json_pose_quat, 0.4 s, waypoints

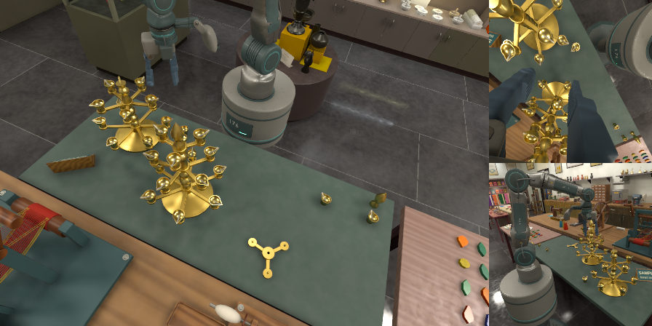R 426 -106 339, -2 3 -100, -73 68 4, 58. Base. Camera 921 423 878, -53 -25 -81, -54 84 9
{"arm": {"position": [0.426, -0.106, 0.339], "rotation": [0.006, 0.401, -0.916, -0.018], "gripper": 0.058}, "base": [0.000, 0.000, 0.000]}

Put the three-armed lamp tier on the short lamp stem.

{"arm": {"position": [0.451, 0.008, 0.356], "rotation": [0.009, 0.593, -0.805, -0.023]}}
